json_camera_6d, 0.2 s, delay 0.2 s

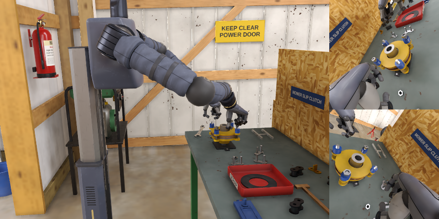R 320 90 1313, 2 97 24, 79 -17 60, 17, tips 17 24 107, 17 69 108, 7 44 74, -10 41 64, -22 40 58. L 263 55 1598, 4 97 24, -76 -13 64, 17, tips 17 -24 106, 17 -69 108, 6 -43 74, -10 -41 66, -22 -39 59. Base. Camera 553, -3 -97 -24
{"right": {"position": [0.320, 0.090, 1.313], "rotation": [-0.618, -0.177, 0.766, 0.786, -0.167, 0.595], "gripper": 0.017, "thumb": [0.017, 0.024, 0.107], "index": [0.017, 0.069, 0.108], "middle": [0.007, 0.044, 0.074], "ring": [-0.010, 0.041, 0.064], "little": [-0.022, 0.040, 0.058]}, "left": {"position": [0.263, 0.055, 1.598], "rotation": [-0.653, 0.204, -0.729, -0.756, -0.129, 0.642], "gripper": 0.017, "thumb": [0.017, -0.024, 0.106], "index": [0.017, -0.069, 0.108], "middle": [0.006, -0.043, 0.074], "ring": [-0.010, -0.041, 0.066], "little": [-0.022, -0.039, 0.059]}, "base": [0.000, 0.000, 0.000]}

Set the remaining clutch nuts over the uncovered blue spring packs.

{"right": {"position": [0.331, 0.170, 1.319], "rotation": [-0.561, -0.189, 0.806, 0.827, -0.154, 0.540], "gripper": 0.018, "thumb": [0.017, 0.024, 0.107], "index": [0.016, 0.070, 0.108], "middle": [0.007, 0.044, 0.074], "ring": [-0.010, 0.040, 0.065], "little": [-0.021, 0.039, 0.059]}, "left": {"position": [0.266, 0.123, 1.616], "rotation": [-0.660, 0.204, -0.724, -0.751, -0.133, 0.647], "gripper": 0.017, "thumb": [0.017, -0.024, 0.106], "index": [0.017, -0.070, 0.108], "middle": [0.006, -0.043, 0.074], "ring": [-0.010, -0.041, 0.066], "little": [-0.021, -0.039, 0.059]}, "base": [0.000, 0.000, 0.000]}
